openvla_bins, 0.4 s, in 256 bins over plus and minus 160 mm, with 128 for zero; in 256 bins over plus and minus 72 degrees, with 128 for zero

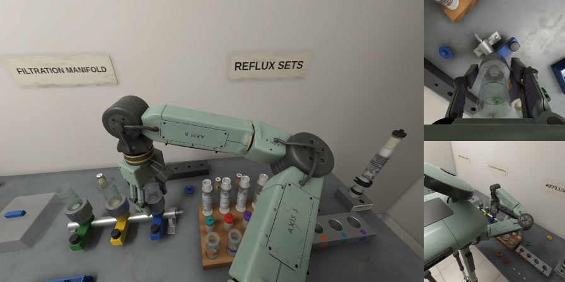R -162 158 452, 0 83 55, -50 48 -72, 60. Base. Camera 1353, 0 -83 -55

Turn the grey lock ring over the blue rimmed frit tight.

128 128 128 128 128 128 80 128 128 128
